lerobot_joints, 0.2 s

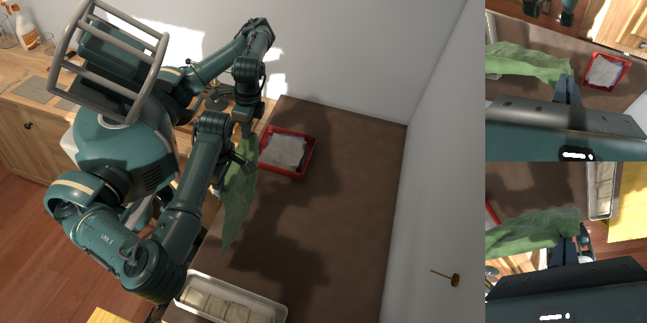R joints 114 25 -78 115 -60 100 95, 302 -48 306, 0 0 -100, 0 -100 0, 2. L joints 119 48 -83 124 123 -102 82, 303 161 306, 0 1 -100, 0 100 1, 3. Torso joints 396. Base. Camera 529 -540 1017, -21 63 -75, 95 33 1
{"right_j1.pos": 114.4, "right_j2.pos": 24.8, "right_j3.pos": -78.1, "right_j4.pos": 115.0, "right_j5.pos": -59.9, "right_j6.pos": 99.7, "right_j7.pos": 95.0, "right_grip.pos": 2, "left_j1.pos": 119.3, "left_j2.pos": 47.6, "left_j3.pos": -82.6, "left_j4.pos": 124.5, "left_j5.pos": 123.1, "left_j6.pos": -102.3, "left_j7.pos": 81.8, "left_grip.pos": 3, "t1.pos": 395.8, "forward.pos": 0.0, "left.pos": 0.0, "turn_left.pos": 0.0}

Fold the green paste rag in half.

{"right_j1.pos": 114.5, "right_j2.pos": 24.8, "right_j3.pos": -78.1, "right_j4.pos": 115.0, "right_j5.pos": -59.9, "right_j6.pos": 99.7, "right_j7.pos": 95.0, "right_grip.pos": 5, "left_j1.pos": 119.3, "left_j2.pos": 47.6, "left_j3.pos": -82.6, "left_j4.pos": 124.5, "left_j5.pos": 123.1, "left_j6.pos": -102.3, "left_j7.pos": 81.7, "left_grip.pos": 5, "t1.pos": 395.8, "forward.pos": -0.2, "left.pos": 0.0, "turn_left.pos": 0.0}
